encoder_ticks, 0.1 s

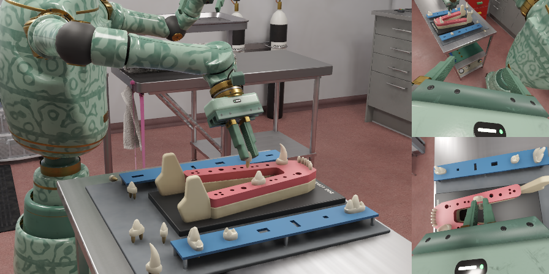R joints 115 65 -115 85 -145 86 59, 580 -560 126, 34 -50 -80, -83 -55 -1, 13. L joints 77 38 -27 102 -99 118 -77, 433 133 341, -18 -82 -55, -96 26 -8, 110. Torso joints 291. Base. Camera 550 -1647 531, -5 94 -32, 100 5 1
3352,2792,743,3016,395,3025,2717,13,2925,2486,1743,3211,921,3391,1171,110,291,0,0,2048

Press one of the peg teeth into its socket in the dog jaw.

3304,2642,742,2810,463,2991,2740,0,2928,2485,1744,3211,922,3392,1174,110,289,0,0,2048
